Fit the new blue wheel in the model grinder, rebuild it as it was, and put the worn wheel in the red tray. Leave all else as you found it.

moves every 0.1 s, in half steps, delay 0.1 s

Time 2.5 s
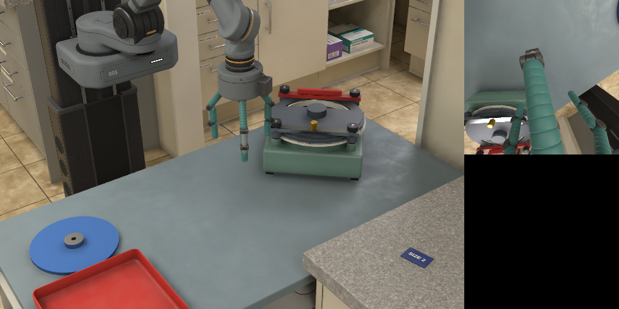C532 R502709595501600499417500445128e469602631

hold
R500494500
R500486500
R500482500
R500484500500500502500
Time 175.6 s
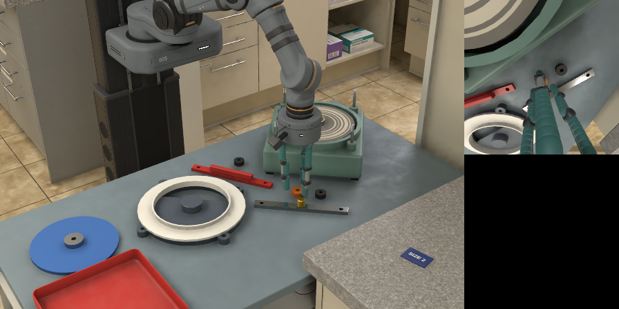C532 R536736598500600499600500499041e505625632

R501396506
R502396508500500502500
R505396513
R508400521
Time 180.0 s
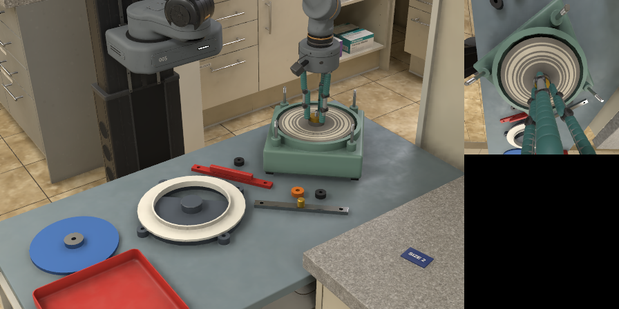C532 R551718647500600500600500499033e512604665

R500466500
R498452498
R490436500
R476428501
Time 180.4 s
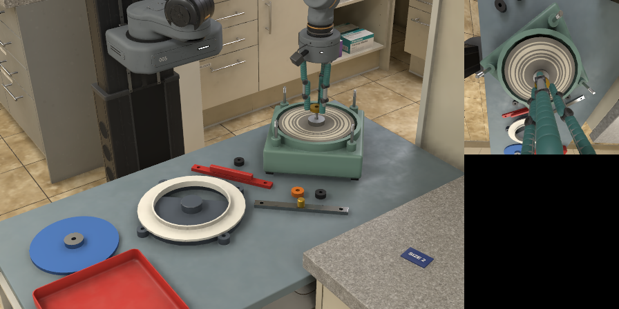C532 R551708647500600500600500499033e507600667

R441444502
R407470503
R388490503
R386498503
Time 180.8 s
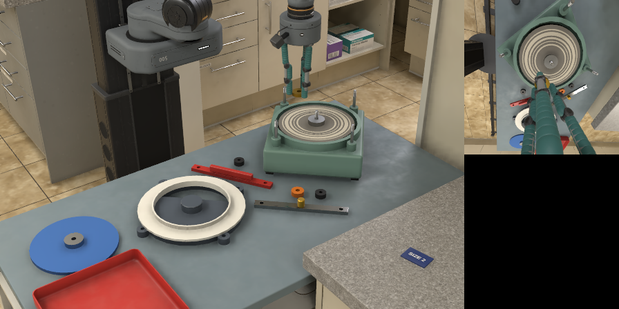C532 R536700648501600499600499499033e496594670

R386500503
R389504505
R403526504
R421548502
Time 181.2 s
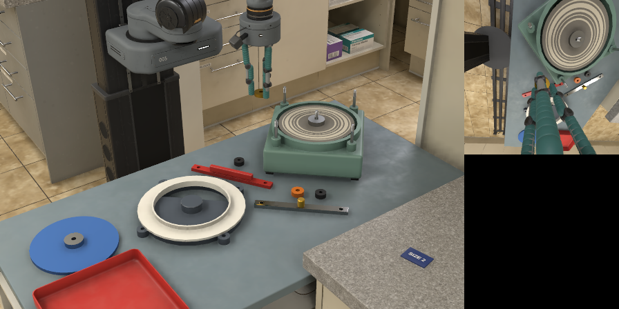C532 R512701648501600500600499499033e477588672

R451558500
R475558499e522512459
R488558500e524520450
R486564501e528530449
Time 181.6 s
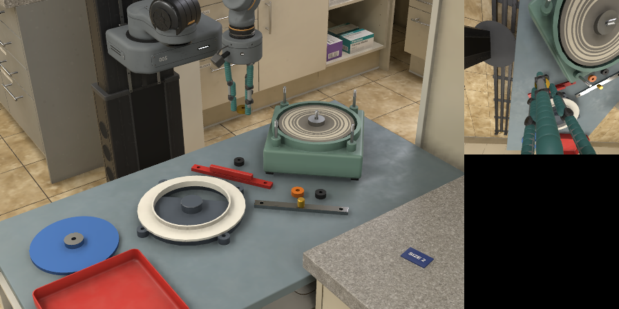C532 R503714648499600500600501499033e477589667

R482582502e544546448
R482598502e558564447
R488598500
R492586500
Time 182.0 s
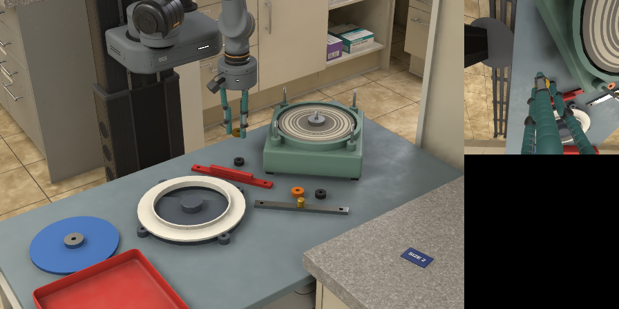C532 R499735649500600500600500499033e491603653

R496562499
R498540500
R500522500
R500512500
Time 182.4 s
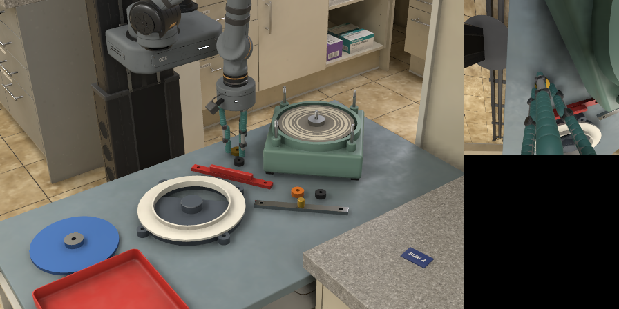C532 R499745649500600500600500499033e498612649

hold
hold
R500504500500500500513
hold
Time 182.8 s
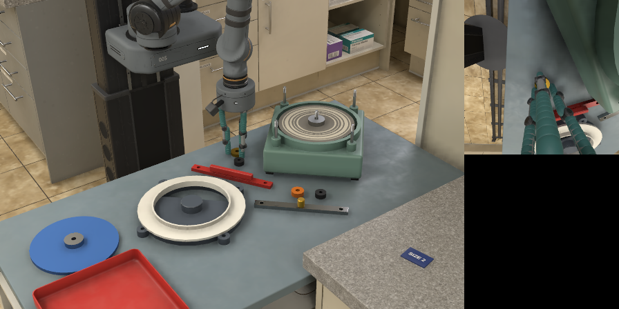C532 R499746648500600500600500499033e498613649

hold
hold
hold
hold
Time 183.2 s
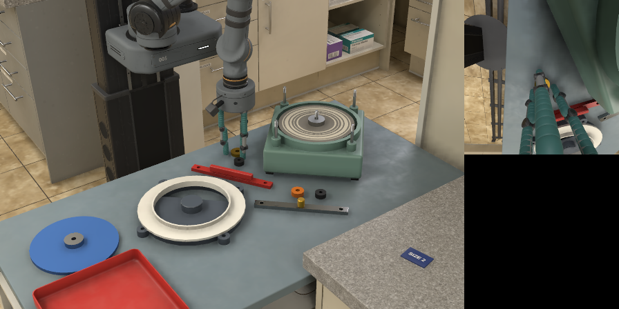C532 R499746649500600500600500499046e499613649

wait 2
R500476500
R502450500e455452520
R504422499e427432534
R504402499500500500510e407426542
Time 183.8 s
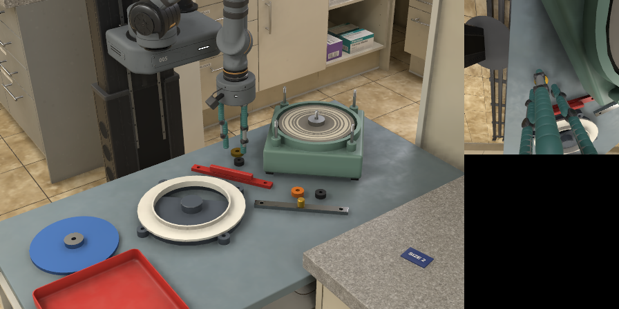C532 R499739649500600500600500499046e494608651

R506392499e395430544
R508392500e394446542
R513390501e408458538
R520396500
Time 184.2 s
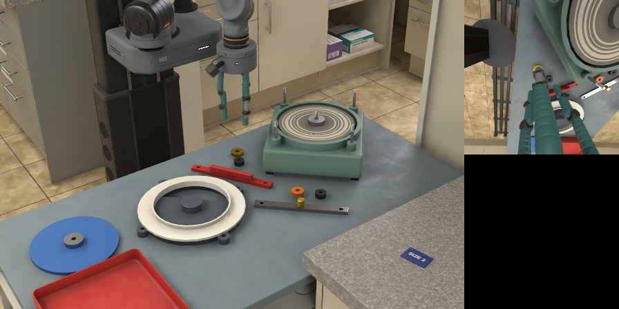C532 R501713648501600500600499499056e468592662

R551422500
R584454499498500500500
R605480496
R612494497
